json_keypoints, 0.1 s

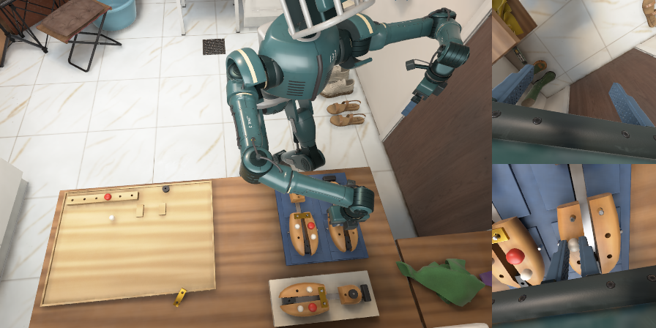R 551 -103 831, 0 0 -100, 34 94 0, 16. L 317 321 981, -1 0 -100, -39 92 0, 110. Base. Camera 653 -509 1756, -41 21 -89, 43 90 2
{"right": {"points": [551.6, -102.7, 950.5, 545.3, -119.5, 830.5, 557.6, -86.0, 830.5]}, "left": {"points": [317.7, 321.7, 1100.7, 291.5, 381.3, 980.7, 342.2, 261.6, 980.6]}, "base": [0.0, 0.0, 0.000]}

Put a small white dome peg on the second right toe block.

{"right": {"points": [551.8, -102.9, 946.7, 542.8, -126.7, 826.7, 560.3, -79.1, 826.7]}, "left": {"points": [318.3, 321.9, 1100.7, 292.2, 381.4, 980.7, 342.8, 261.7, 980.6]}}
